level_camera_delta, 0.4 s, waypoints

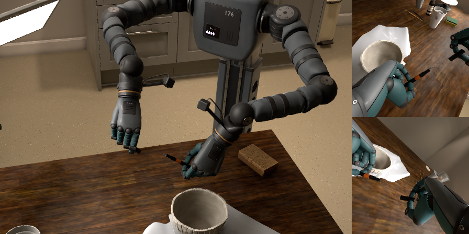R -90 859 1029, -10 98 -15, 7 -14 -99, 0, tips 17 35 106, 19 55 108, 6 45 63, -10 42 56, -22 42 51. L 55 915 1034, -53 73 43, 23 -36 90, 0, tips 18 -37 105, 19 -56 107, 6 -44 65, -9 -40 59, -20 -38 54. Camera 1012, 2 59 81, 100 -4 0

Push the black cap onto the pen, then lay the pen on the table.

R539491497498498481500t503516492i503485490m500500500r500500500l501499500 L500500500500500500501t502488493i503513492m500500501r500500499l501500500
